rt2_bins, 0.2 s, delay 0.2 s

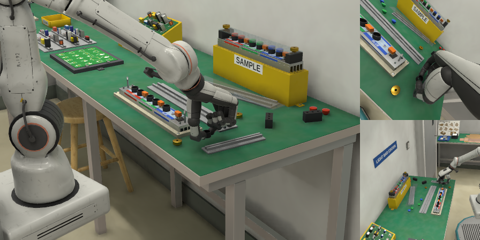R 456 -205 17, 2 0 -100, 100 2 2, 6, tips 24 46 154, 26 85 156, 9 61 100, -14 57 89, -30 56 80. Base. Camera -604 -1176 688, 64 66 -39, 71 -71 -3

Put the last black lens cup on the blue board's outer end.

0 133 158 145 128 129 129 255 128 128 128 128 128 128 128 128 125 127 128 126 128 129 126 128 128 128
